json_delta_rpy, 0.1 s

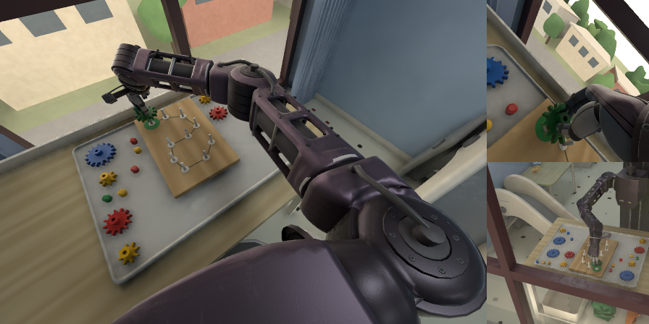R 639 78 92, 0 0 -100, 94 35 0, 15, tips 13 24 104, 20 52 105, 5 52 106, -8 36 48, -18 35 43. Base. Camera 114 -29 493, 47 -21 -86, -41 -91 0

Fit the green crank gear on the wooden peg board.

{"arm": {"position": {"x": 0.0, "y": 0.0, "z": -2.2}, "grip": 0.01}}
